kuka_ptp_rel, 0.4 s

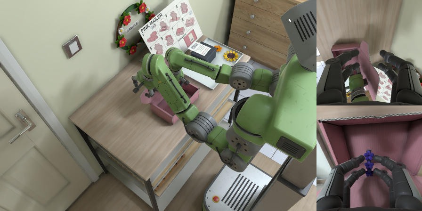R joints -20 10 68 27 41 -124 -25, 577 -28 93, 7 -1 -100, 4 100 -1, 19, tips 19 -18 146, 18 18 146, -18 17 146, -18 -18 146. L joints -3 3 75 59 65 -149 -114, 599 156 279, 40 -9 -91, 91 1 40, 48, tips 19 32 147, 18 -32 147, -18 -32 146, -18 32 147. Torso joints 711. Base. Camera -13 676 1265, 41 -40 -82, -77 -64 -8

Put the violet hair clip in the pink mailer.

R: PTP_REL {A1 -0.12, A2 1.93, A3 -9.98, A4 0.82, A5 -5.50, A6 10.41, A7 -6.35}
R: GRIP(4.3)
L: PTP_REL {A1 0.14, A2 0.55, A3 -0.44, A4 -0.29, A5 0.04, A6 0.18, A7 -0.39}
L: GRIP(47.9)
